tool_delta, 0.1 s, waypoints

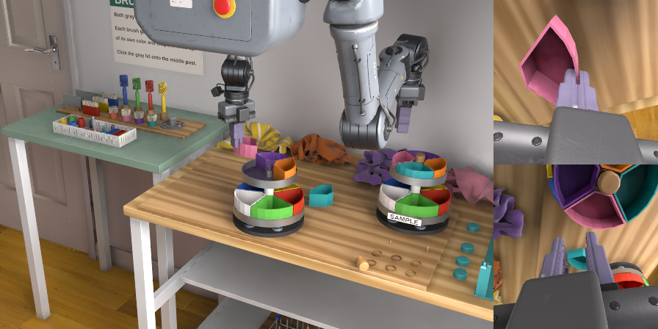R 419 571 1533, 0 100 0, -8 0 -100, 24. L -24 657 1622, 1 100 0, -86 0 -51, 3. Base. Camera 830, 0 41 91, 100 -1 0

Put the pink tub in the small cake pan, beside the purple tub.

R500500500 L512519470500500533497 B501499500
